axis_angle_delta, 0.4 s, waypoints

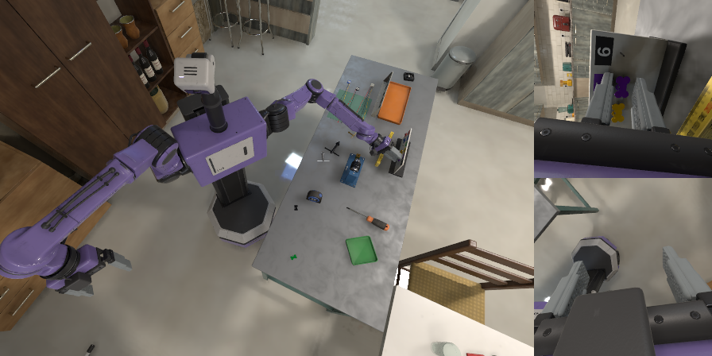R 412 -458 458, 20 8 -98, 9 -99 -7, 94. L 413 756 72, 82 46 -35, -31 -17 -94, 26. Base. Camera 660 -125 1119, -40 21 -89, 49 87 -1

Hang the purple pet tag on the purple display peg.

right position: 0.0 0.0 0.0
left position: -1.0 -0.5 0.5; rotation: -0.48 0.88 -0.01 0.5
base: 0.0 0.0 0.0
